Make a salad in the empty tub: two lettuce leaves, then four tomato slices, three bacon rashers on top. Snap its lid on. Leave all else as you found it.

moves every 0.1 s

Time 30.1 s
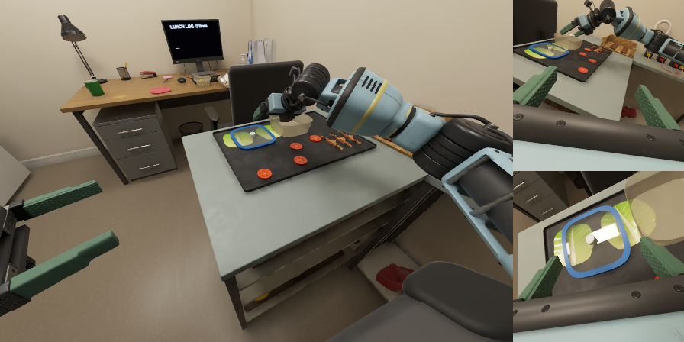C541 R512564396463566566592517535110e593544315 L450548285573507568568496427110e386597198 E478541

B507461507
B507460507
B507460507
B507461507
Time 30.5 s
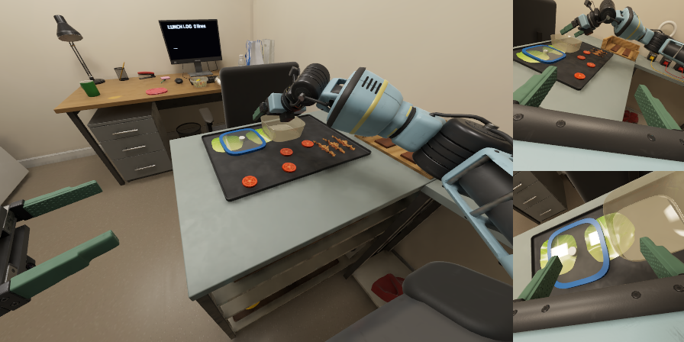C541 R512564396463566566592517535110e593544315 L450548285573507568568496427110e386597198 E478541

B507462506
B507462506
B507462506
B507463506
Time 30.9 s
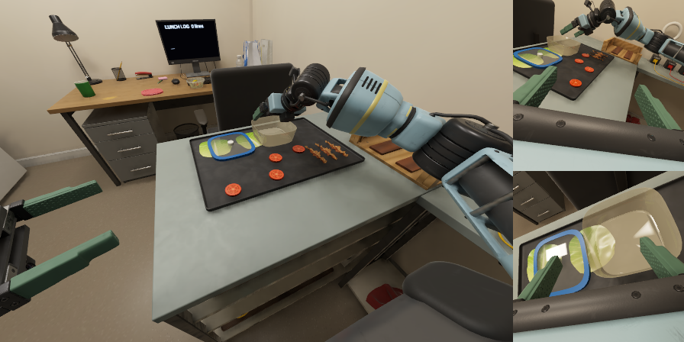C541 R512564396463566566592517535110e593544315 L450548285573507568568496427110e386597198 E478541

B507465506
B506467506
B505469506
B505470505
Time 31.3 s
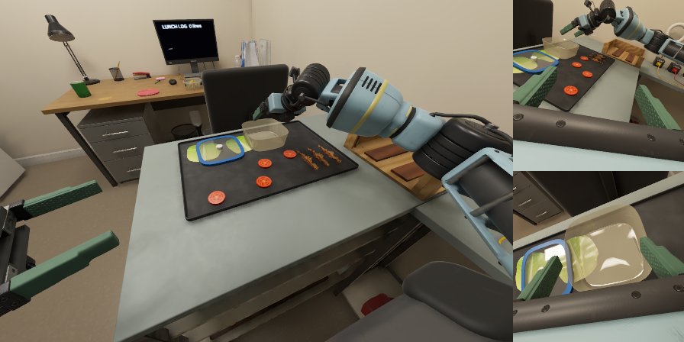C541 R512564396463566566592517535110e593544315 L450548285573507568568496427110e386597198 E478541

B505472505
B505475504
B504477504
B504480503
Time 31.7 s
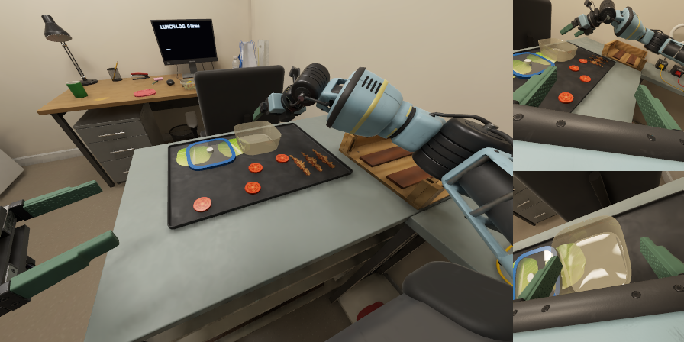C541 R512564396463566566592517535110e593544316 L450548285573507568568496427110e387597198 E478541

B503483503
B503485503
B502488502
B502491501
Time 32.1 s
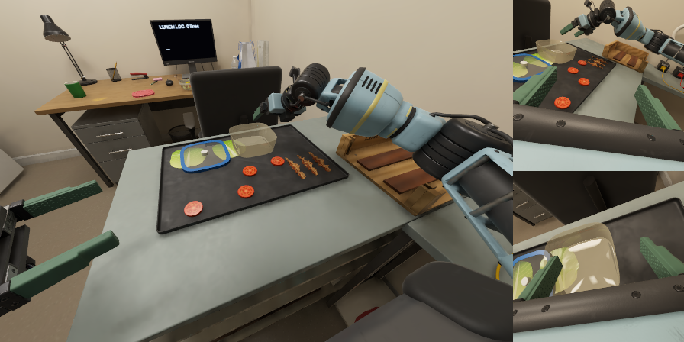C541 R512564396463566566592517535110e593544315 L450548285573507568568496427110e387597198 E478541

B501495501
hold
hold
hold
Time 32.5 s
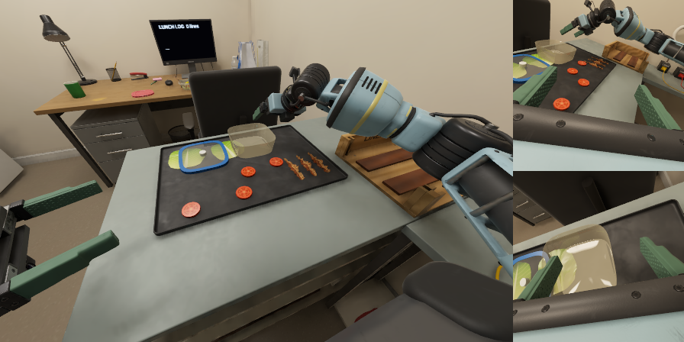C541 R512564396463566566592517535110e593544315 L450548285573507568568496427110e386597198 E478541

hold
R500513508500500500460
R499526515500501500460
R498533515500501500460
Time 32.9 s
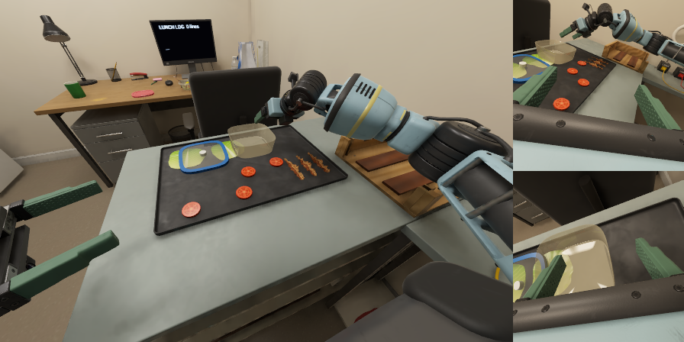C541 R512570399464566566592517534092e591547315 L450548285573507568568496427110e386597198 E478541

R499530511500501500460
R500524505500500500463
R500516501
R501508500
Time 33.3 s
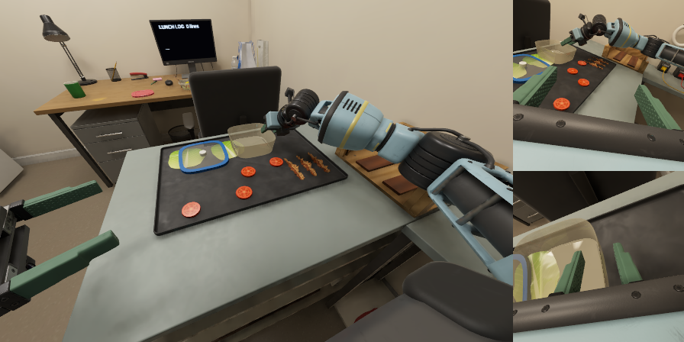C541 R511580402464566566593517534040e589551315 L450548285573507568568496427110e386597198 E478541

hold
hold
R499500500500500500460
hold
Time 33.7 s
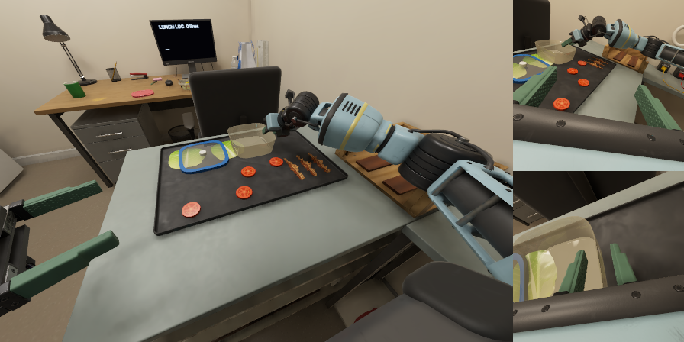C541 R512581402464566566593517534027e589552315 L450548285573507568568496427110e386597198 E478541

R500500500
hold
hold
hold
L500500501
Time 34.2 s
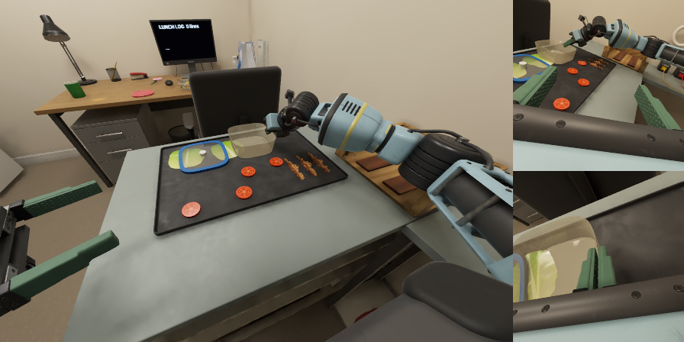C541 R512581402464566566593517534003e589552315 L450548285573507568568496427110e386597198 E478541

L500500503499500499500
L500501508498500499500
L500502514497499498500
L500503520495499497500
